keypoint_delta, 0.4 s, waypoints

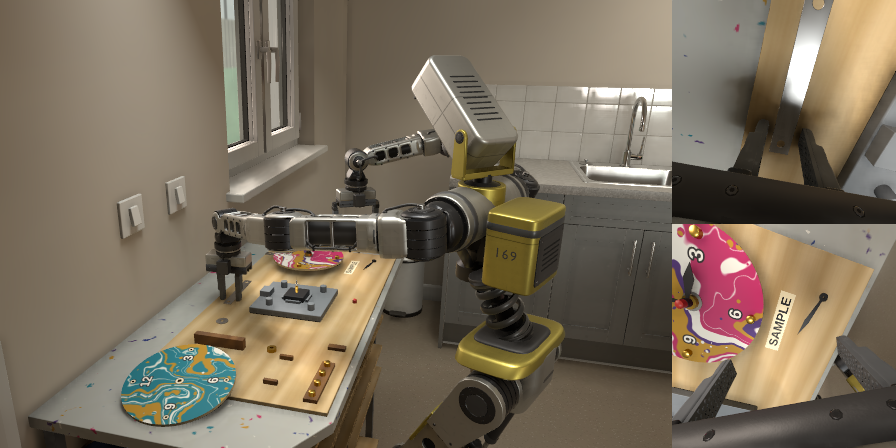R 63 513 1579, 0 100 -1, 96 0 27, 110. L -276 629 1344, 0 100 0, 98 -1 -21, 34. Base. Camera 651, 0 30 95, 100 -1 0

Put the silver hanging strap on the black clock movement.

L500504500495500501504499499 B500500500
